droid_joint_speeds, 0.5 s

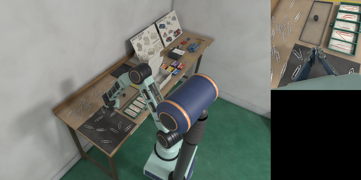R joints 24 36 19 114 -73 37 -61, 526 -191 67, 20 -45 -87, -92 -40 0, 8. Torso joints 382. Base. Camera -94 554 1186, 36 -62 -70, -87 -49 -2

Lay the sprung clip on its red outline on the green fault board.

[-0.03, 0.16, 0.01, -0.25, 0.07, 0.07, -0.12, 0.91, 0.000, 0.000, 0.000, 0.000]
